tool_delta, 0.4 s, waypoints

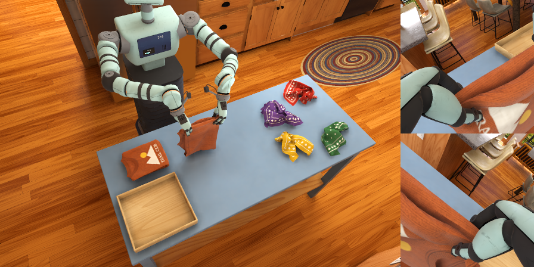R -26 1016 711, 12 98 15, 43 9 -90, 5, tips 12 26 106, 19 44 106, 3 43 105. L 97 1020 771, -38 92 -8, -41 -9 91, 3, tips 12 -28 106, 16 -44 106, 3 -43 106. Base. Camera 2098, 2 82 57, 100 -3 0

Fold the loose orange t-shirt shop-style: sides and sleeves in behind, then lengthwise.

R500505503501500500495t502518494i499492497m501496498 L499495503500500500497t502482494i500511496m501507497
